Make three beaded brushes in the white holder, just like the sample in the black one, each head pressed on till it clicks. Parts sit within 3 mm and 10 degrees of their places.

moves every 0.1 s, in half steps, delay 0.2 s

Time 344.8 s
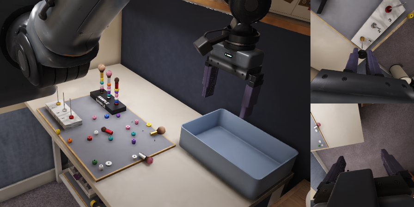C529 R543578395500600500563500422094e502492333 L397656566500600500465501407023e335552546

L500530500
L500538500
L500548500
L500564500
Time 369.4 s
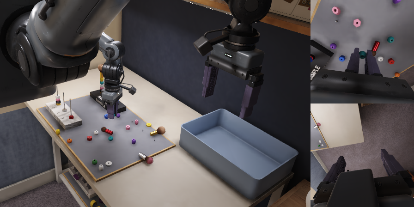C529 R543578395500600500563500422094e502492333 L460677536501600500464500407019e399565556

L414468540e414464512
L414468540
L414468540
L414468540
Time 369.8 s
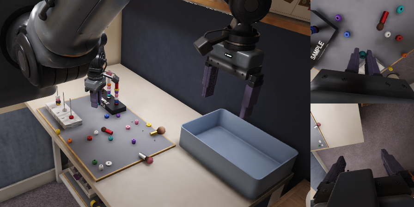C529 R543578395500600500563500422094e502492333 L444671544501600500464500407019e384560558

L414468542
L414470542
L414472540
L414476542
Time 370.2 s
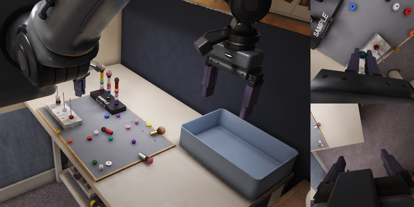C529 R543578395500600500563500422094e502492333 L422663554501600500464500407019e356554555

L414480540
L425488534
L440494527502500501500
L465496518
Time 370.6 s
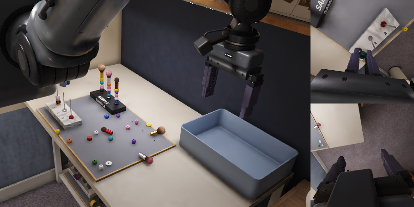C529 R543578395500600500563500422094e502492333 L403658563501600499464500407019e339553548

L486498508
hold
hold
L501516498
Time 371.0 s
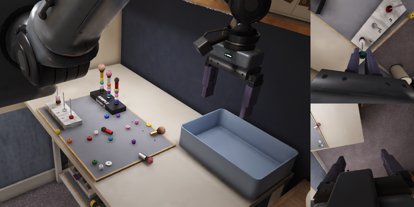C529 R543578395500600500563500422094e502492333 L397657566500600500464500407019e335553546

L503530499
L503530499
L500526500
L498536499
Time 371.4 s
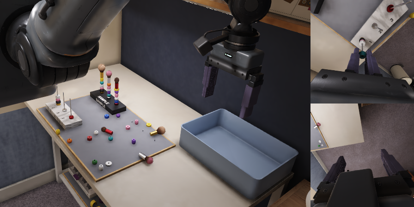C529 R543578395500600500563500422094e502492333 L397660566500600500464500407019e337553547

L501548498
L502550501
L500542500500500500519
L498524499
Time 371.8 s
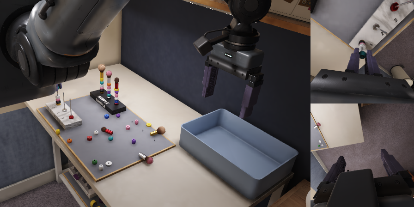C529 R543578395500600500563500422094e502492333 L397669566500600500464500407019e340555549

hold
hold
hold
hold
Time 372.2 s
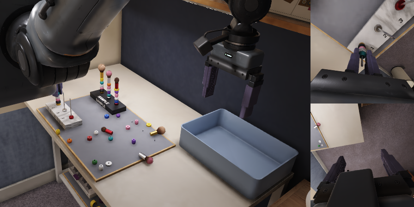C529 R543578395500600500563500422094e502492333 L397675566500600500464500407019e343556550

hold
hold
L500480500
L500458500
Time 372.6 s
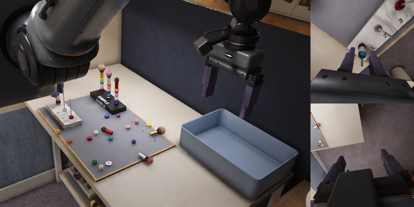C529 R543578395500600500563500422094e502492333 L397674566500600500464500407038e343556550

L499442502
L502436496498498499500
L505446478498492499500
L511464458500484500500
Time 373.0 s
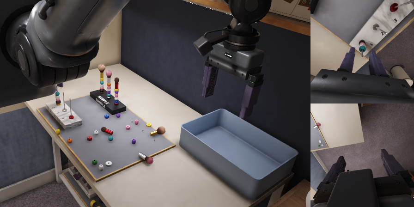C529 R543578395500600500563500422094e502492333 L397664566500600500464500407038e339554548

L518480437500474500500
L521492423500468500500
L522498414499466502500
L523504412499466502500
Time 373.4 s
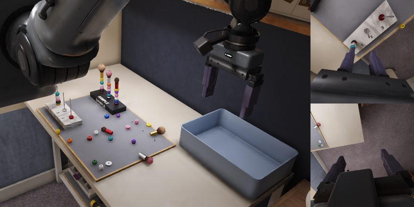C529 R543578395500600500563500422094e502492333 L400657553501600500482500402038e335553546

L524514415500466500500e532504520
L523528417500466500500e547508526
L522546421500466500500e561514531
L520562426500470500500e571528529
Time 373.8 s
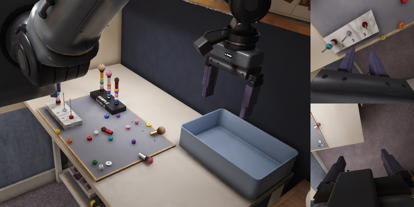C529 R543578395500600500563500422094e502492333 L405659536500600500505500400038e340554548

L515574435498474499500e566540520
L513580448498478499500e555552512
L508572464500484500500
L507558479501492498500
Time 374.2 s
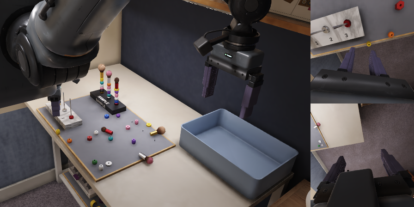C529 R543578395500600500563500422094e502492333 L408674521500600500526500404038e355560554

L502534492
L499514497
hold
hold
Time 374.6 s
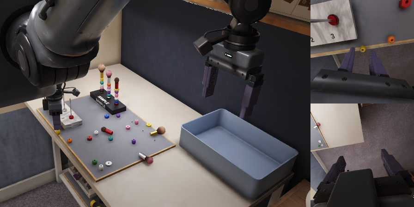C529 R543578395500600500563500422094e502492333 L410685517501600500532500405038e363568555

hold
L500512500499498502500
L501526498
L503536499
L500538500
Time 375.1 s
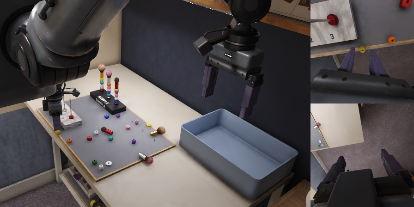C529 R543578395500600500563500422094e502492333 L410686517500600500532500405038e363569555

L500526500
L500512500
hold
hold
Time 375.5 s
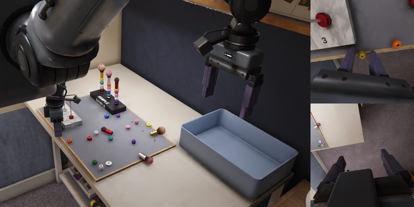C529 R543578395500600500563500422094e502492333 L410693516500600500533500405038e366573554

L500500500500500500475
hold
hold
hold
hold
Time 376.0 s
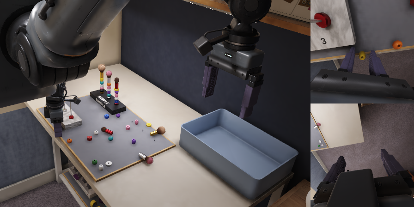C529 R543578395500600500563500422094e502492333 L410693516500600500533500405022e367573554

hold
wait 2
L498484504500502500500
L494466511500504500500
L484452530500512500500
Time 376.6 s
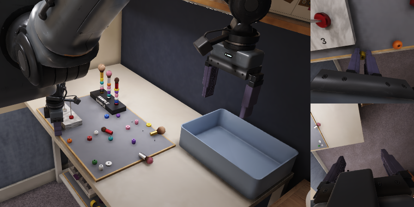C529 R543578395500600500563500422094e502492333 L410692516500600500532500405016e366572554

L473446549500522500500
L464440567500528500500
L460438574499532502500
L459440576499534502500
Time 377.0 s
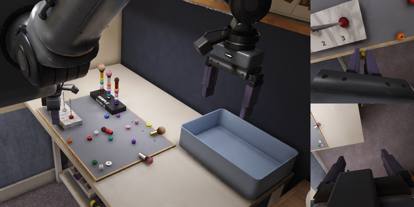C529 R543578395500600500563500422094e502492333 L405680527500600500518500402016e352563553

L460440578500534500500
L461440581502534501500
L467442582502534501500
L483450586500534500500
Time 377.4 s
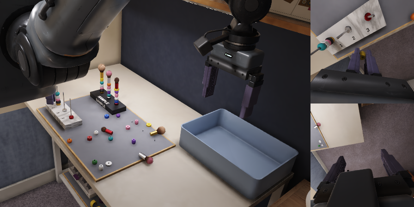C529 R543578395500600500563500422094e502492333 L397668542500600500495500400016e338556547

L498460588500532500500
L514474574500526500500
L521488553502518501500
L517496527502510501500
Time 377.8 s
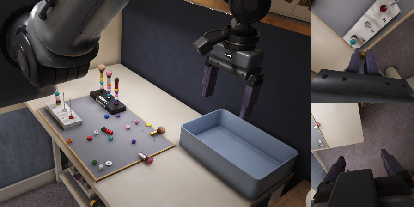C529 R543578395500600500563500422094e502492333 L394658561500600500470500404016e331553543

L506500510
hold
hold
hold
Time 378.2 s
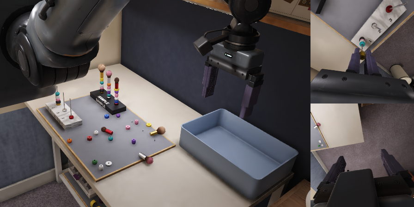C529 R543578395500600500563500422094e502492333 L397657566500600500464500407016e335553546

L502516501
L502532501
L501536498499502502500
L500532500
L500536500
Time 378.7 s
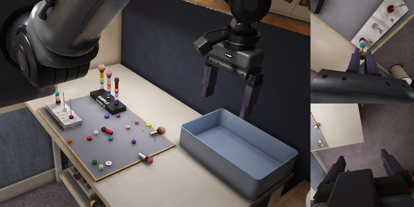C529 R543578395500600500563500422094e502492333 L397660566500600500464500407016e337554547

L500540500501500498522
L500528500
Le506494506
hold
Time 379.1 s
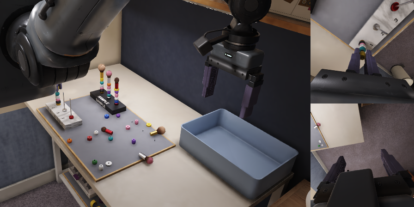C529 R543578395500600500563500422094e502492333 L397670566500600500463500407016e341556549

hold
hold
hold
L500500500
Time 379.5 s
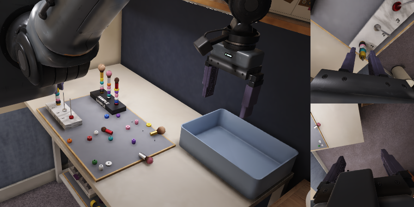C529 R543578395500600500563500422094e502492333 L397670566500600500463500407038e341555549

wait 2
L501480498
L507462495
L528452479499502502500
L552450460499506502500
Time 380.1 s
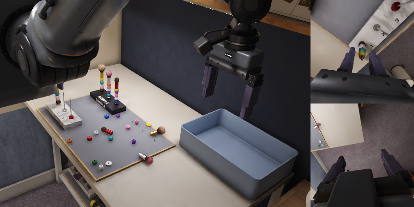C529 R543578395500600500563500422094e502492333 L397668566500600500463500407038e340554549

L569458449500510500500
L573472442498512499500
L579486438498512499500
L580500437500512500500
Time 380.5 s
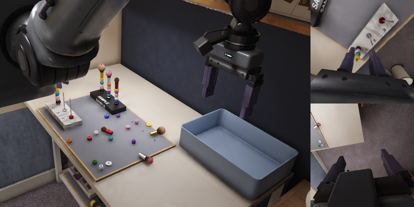C529 R543578395500600500563500422094e502492333 L407658558500600500459500409038e343553550

L580514437500510500500
L577524437500510500500e601510523
L575532441500512500500
L574538443498512499500
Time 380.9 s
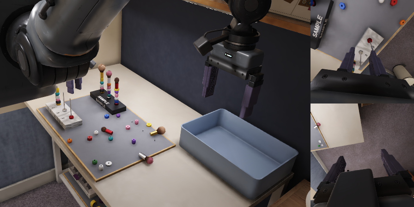C529 R543578395500600500563500422094e502492333 L427658543500600500451500413038e366555558

L573542442498510499500
L574542443500510500500
L575540441500510500500
L573540442500510500500
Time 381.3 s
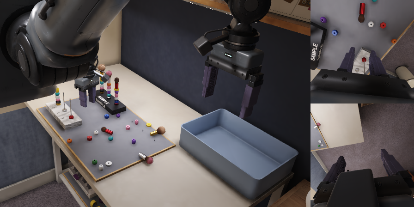C529 R543578395500600500563500422094e502492333 L441666531500600500444500417038e383560558

L572544443500510500500
L568546446501510498500
L552548458499508497500
L535546473498506499500
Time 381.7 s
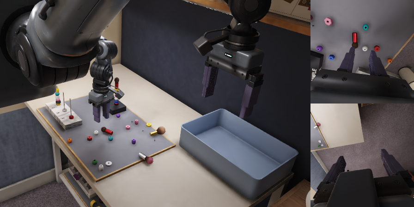C529 R543578395500600500563500422094e502492333 L459676516499600500437499422038e409571551

L516528488
L506510497
L499502502
hold
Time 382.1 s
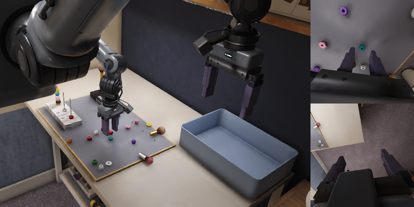C529 R543578395500600500563500422094e502492333 L466684511500600499434499424038e415575547

hold
hold
L500514500e509500496
L500528500503500499500e512510491
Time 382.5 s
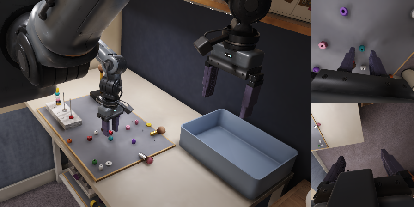C529 R543578395500600500563500422094e502492333 L466684511500600499435499424038e415575548

L501536498
L501540498
L500528500
L500512500
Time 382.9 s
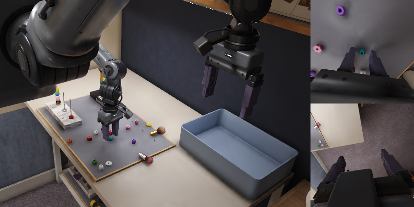C529 R543578395500600500563500422094e502492333 L466691511500600500435500424038e416577546

hold
hold
L500500500500500500477
hold
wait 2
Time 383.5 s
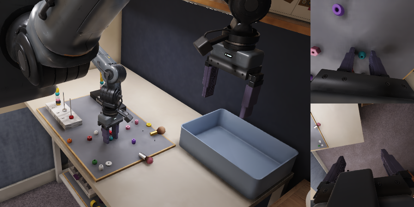C529 R543578395500600500563500422094e502492333 L466694511500600500435500424038e417580545

hold
hold
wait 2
L497484501
L491466504
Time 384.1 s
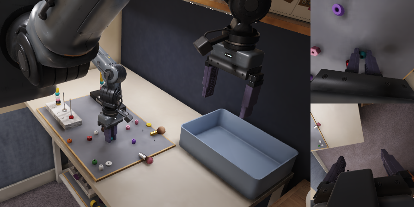C529 R543578395500600500563500422094e502492333 L466694511500600500435500424019e417580545

L471450512500496500500
L449442518500492500500
L435436524499490502500
L432434524499490502500
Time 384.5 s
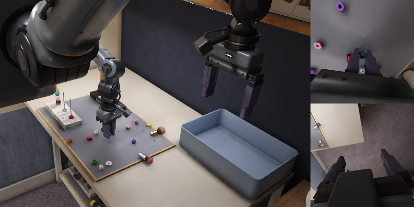C529 R543578395500600500563500422094e502492333 L463687512500600501435501424019e413576548

L429436525499490502500
L428440527500490500500
L427444533500490500500
L426450540499490502500
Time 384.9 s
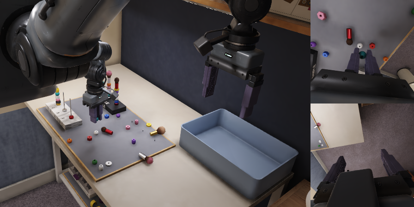C529 R543578395500600500563500422094e502492333 L446671518500600500442500418019e391564557

L426458548499488502500
L426466556500486500500
L430476562500486500500
L431486567499488502500e408476482
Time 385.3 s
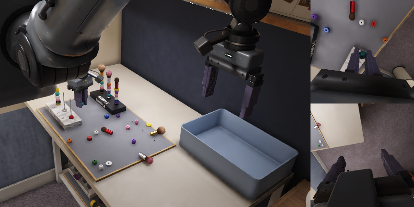C529 R543578395500600500563500422094e502492333 L430660528500600500450500414019e368557558

L435492574499488502500
L439498574502488501500
L448502563502488501500
L460500549500492500500
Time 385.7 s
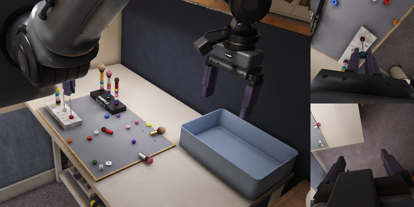C529 R543578395500600500563500422094e502492333 L417657542500600499457499410019e353554554

L478500529500496500500
L493500510
hold
L500500500
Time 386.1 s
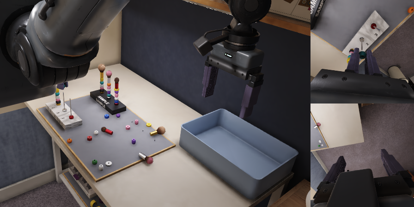C529 R543578395500600500563500422094e502492333 L408657552500600500463500407019e343553550

hold
hold
L500514500
L500528500
L501530498
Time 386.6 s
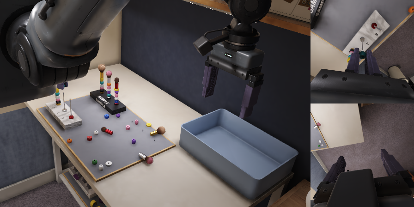C529 R543578395500600500563500422094e502492333 L408657553500600500463500407019e343553550

L503526499
L500536500
L500552500
L500566500
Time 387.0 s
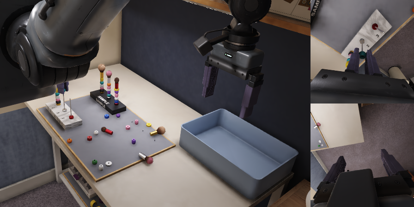C529 R543578395500600500563500422094e502492333 L408664553500600500463500407019e347556552

L500572500
L498562499
L500546500501500498519e524514506
L499524502
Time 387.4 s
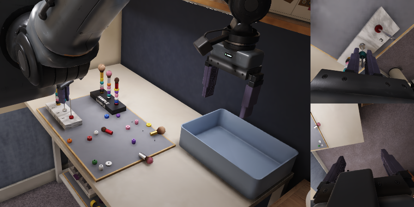C529 R543578395500600500563500422094e502492333 L408679552499600500463499407019e353561554

hold
hold
hold
hold
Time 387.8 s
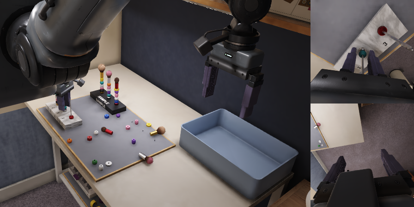C529 R543578395500600500563500422094e502492333 L408683553500600500463500407038e354561554

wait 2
L501478498
L504454497
L515430494
L528412486
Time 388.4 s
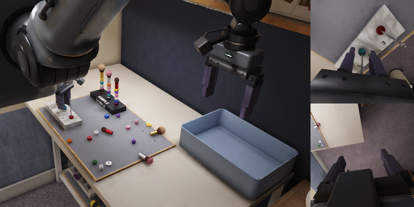C529 R543578395500600500563500422094e502492333 L408678552500600500463500407038e352559553

L541410479
L554420472
L573446462e565486522
L586474456
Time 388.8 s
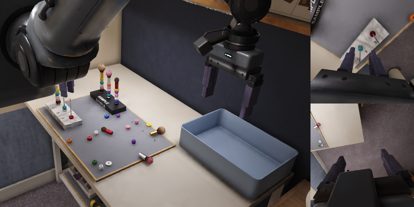C529 R543578395500600500563500422094e502492333 L415661549500600500463500407038e350556553

L592500452
L590520451
L589530453500498500500
L587534454
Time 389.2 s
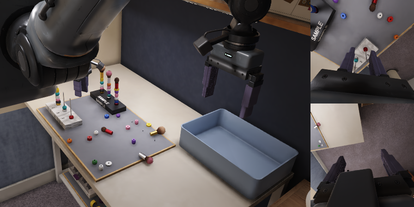C529 R543578395500600500563500422094e502492333 L434657539500600500463500407038e368555558

L588534452
L588534452
L588534455e603524474
L587534454
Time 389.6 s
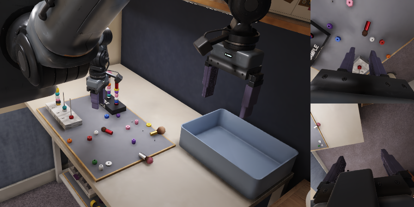C529 R543578395500600500563500422094e502492333 L455666527500600500464500407038e398562556

L588534455
L587534454
L587536454
L581540455
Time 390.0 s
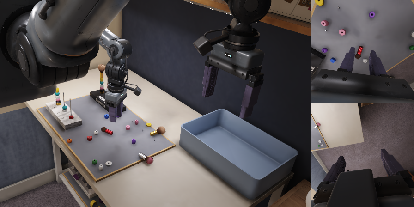C529 R543578395500600500563500422094e502492333 L472673518500600500464500407038e414567550

L564544466
L545544476
L522528489500500500500
L506512497
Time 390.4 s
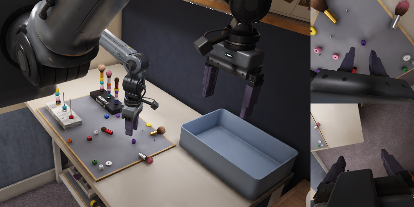C529 R543578395500600500563500422094e502492333 L489682509500600500464500407038e431574538

hold
hold
hold
hold
L500512500
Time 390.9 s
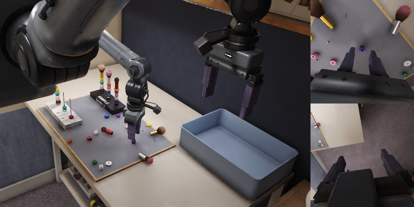C529 R543578395500600500563500422094e502492333 L490685508500600500464500407038e434577535

L500528500
L500538500
L500538500
L500526500
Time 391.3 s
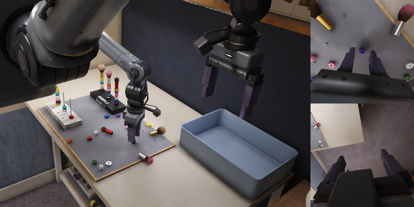C529 R543578395500600500563500422094e502492333 L490689508499600500464500407038e434578534

L500514500
L502504501501500498500
hold
hold
